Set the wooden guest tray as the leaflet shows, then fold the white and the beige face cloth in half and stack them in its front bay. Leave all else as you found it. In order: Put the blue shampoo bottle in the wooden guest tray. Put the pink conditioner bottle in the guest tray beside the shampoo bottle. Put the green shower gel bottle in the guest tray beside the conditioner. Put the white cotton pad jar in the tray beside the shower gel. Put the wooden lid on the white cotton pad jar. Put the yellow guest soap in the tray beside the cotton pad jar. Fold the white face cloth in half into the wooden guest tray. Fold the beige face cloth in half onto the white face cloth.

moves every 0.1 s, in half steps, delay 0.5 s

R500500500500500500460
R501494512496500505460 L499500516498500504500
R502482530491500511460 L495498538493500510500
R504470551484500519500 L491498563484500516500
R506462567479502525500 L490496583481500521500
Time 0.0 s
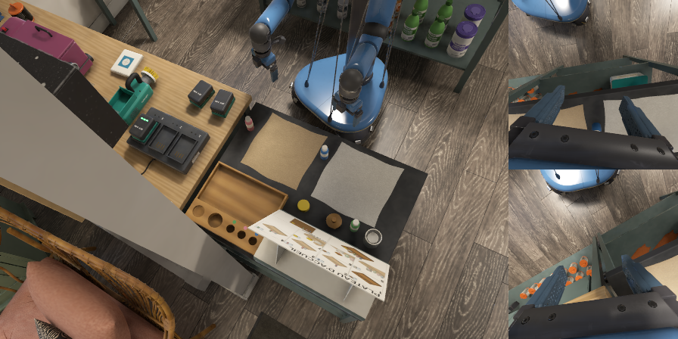C565 R461835502500600500565500424094e491790574 L538834443500600500565500424094e568800512

R507458576477502526470 L492496582483500522500
R508456577476502529500 L492498565486500518500
R506458574476502529500 L495500538493498510500
R504458571478502528500 L496502512498500504500
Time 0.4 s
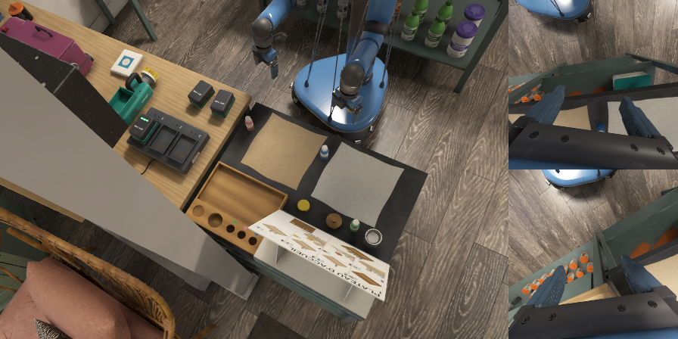C565 R461831507492599493565500424082e495796583 L536835450493600494565500424094e572803522

R504462561481502526500 L497502500
R505470548485502520500 L499500498500500500500
R502480530489500513500
R500492514
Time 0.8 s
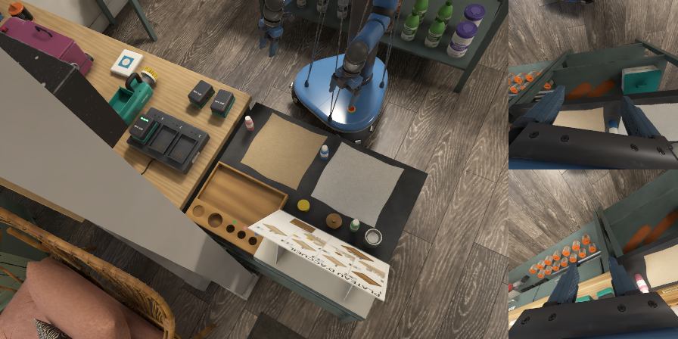C565 R463822525471592476564500423052e504803606 L535834465481597483565500424094e581805540

hold
hold
hold
hold
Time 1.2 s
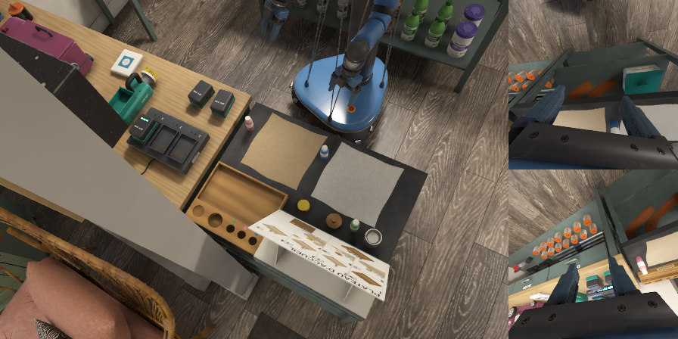C565 R464815535457583465564500423052e510805622 L535834464480597483565500424094e581805541

hold
B503501505
B507502512
B512503520
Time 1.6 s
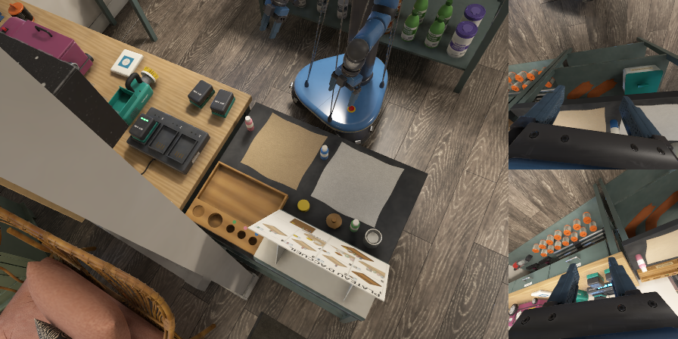C565 R464815536457583465564500423052e511805623 L535834464480597483565500424094e581805541

B517504527
B521506534
B525507540
B528508546
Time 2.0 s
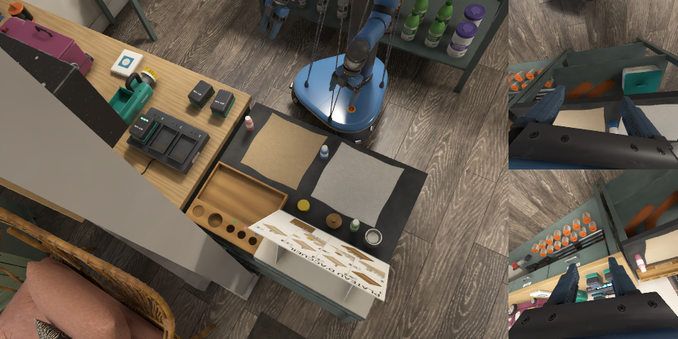C565 R464814533458583464565500424052e509805621 L536834463481596482567500425094e581805540

B532509552
B534510557
B536511561
B538511563
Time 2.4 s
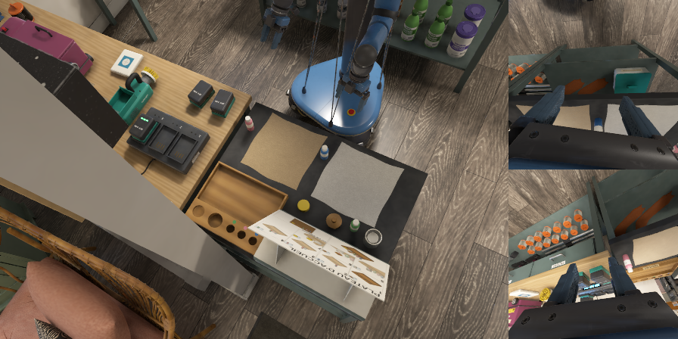C565 R465815516461583460572500431052e501805608 L544834453483597481574500432094e581805535

B540512565
B540512567
B540512568
B540512567
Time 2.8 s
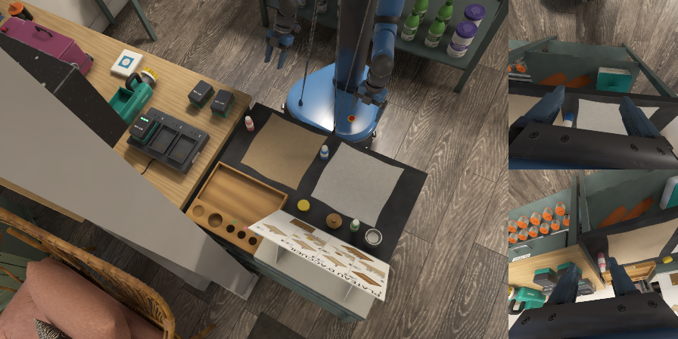C565 R472815487469583454583500444052e491805584 L560834440486597478584500446094e583805526

B539512565
B537512562
B535511559
B533509556
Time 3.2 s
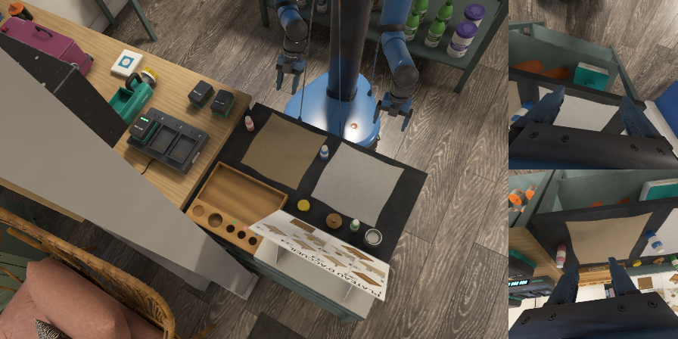C565 R486815455479583449593500463052e485805554 L582834427491597476594500465094e586805516

B531508551
B528507545
B524507539
B519505532
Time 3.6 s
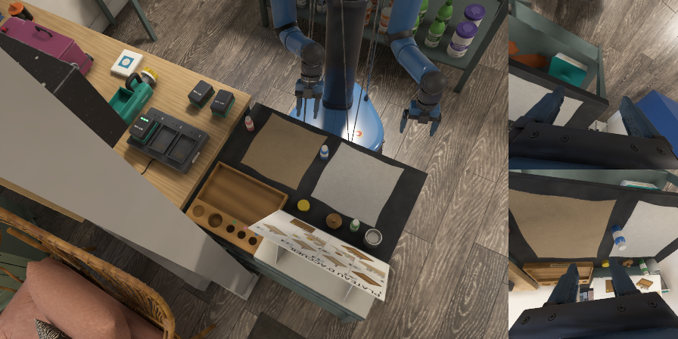C565 R505815428489583446598500481052e485805525 L605834419496597474599500484094e592805508

B515504525
B510503518
B506502510
hold
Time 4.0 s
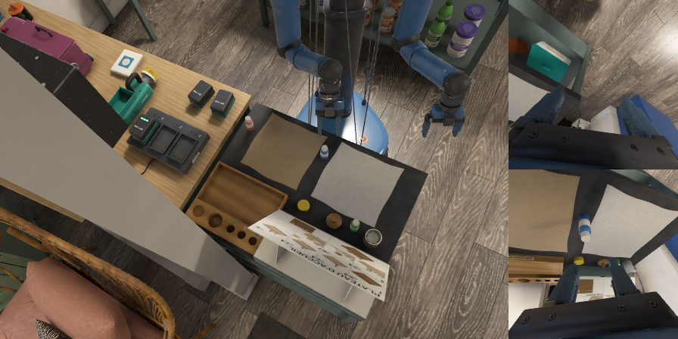C565 R522815411497583445600500496052e488805504 L622834416499597474600500498094e596805502

hold
hold
hold
hold
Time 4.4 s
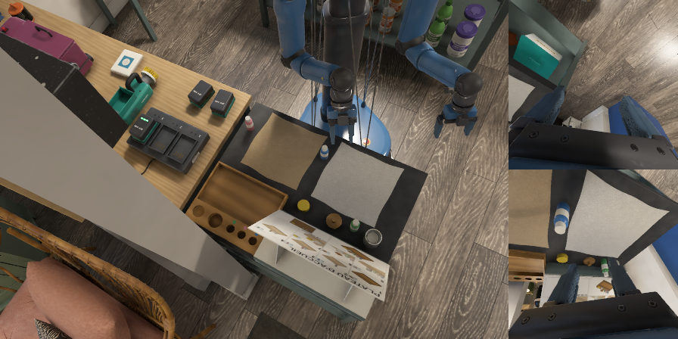C565 R530815405500583445600501502052e491805496 L630834416501597474600500504094e599805500

hold
R500502500 L500504500
R500514500e500514500 L500514500e500514500
R498530501e500532500 L498528501e500532500
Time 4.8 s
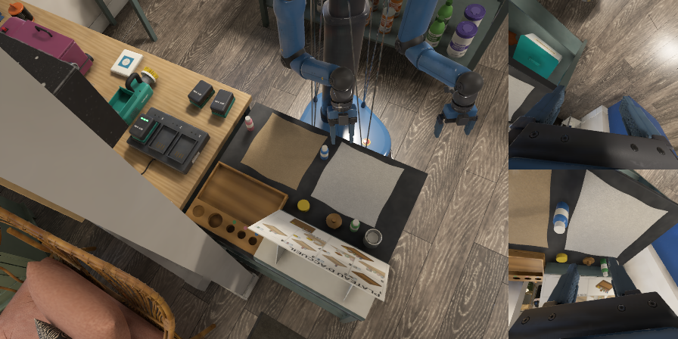C565 R529815405501583445600500502052e490805496 L629834416501597474600500504094e599805500

R500538500e502542499 L498538501e500542500
R500536500e502540499 L500536500e502540499
R500526500e502530499 L502526499e502530499
R500510500
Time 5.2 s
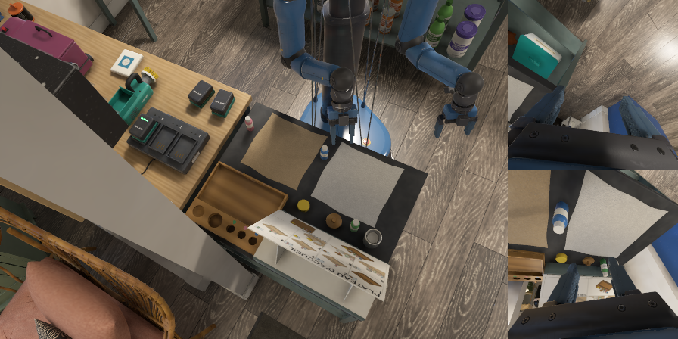C565 R530816405501583445600500502052e490806496 L629836416501597474600500504094e599806500

L500502500
hold
hold
R500502500
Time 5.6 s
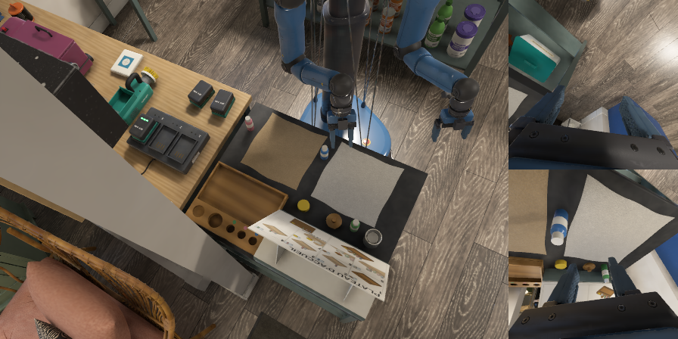C565 R530824405501583445600500502052e490814496 L629843416501597474600500504094e599814500

R498502501
R488500514493504500500
R477500526486510500500
R465504540481514501500
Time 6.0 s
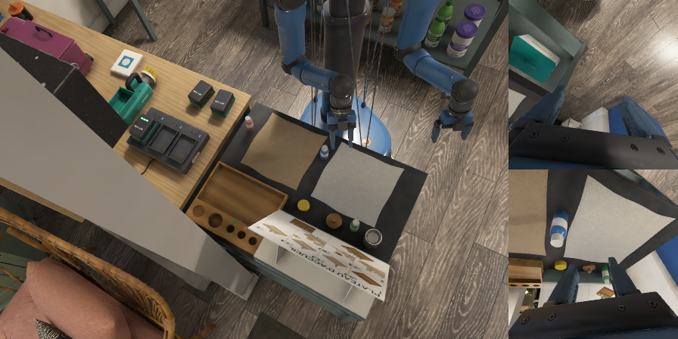C565 R530824405501583445600500502052e491814496 L629844416501597474600500504094e599814500

R456504549478516501500
R455504551477516502500
R459506546480514502500
R474518529486510500500
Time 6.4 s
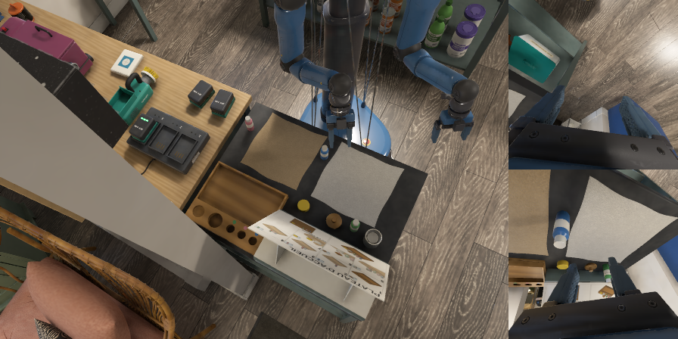C565 R527824408498580440600501498052e487814501 L629844416501597474600500504094e599814500

R486526512
R495518503
hold
R501500502500500500500
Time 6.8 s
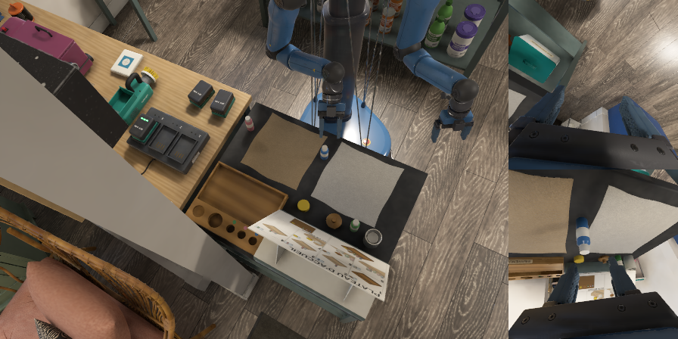C565 R518825419490569429599500486052e471809515 L629844416501597474600500504094e599814500

hold
hold
R499512488
R501526477
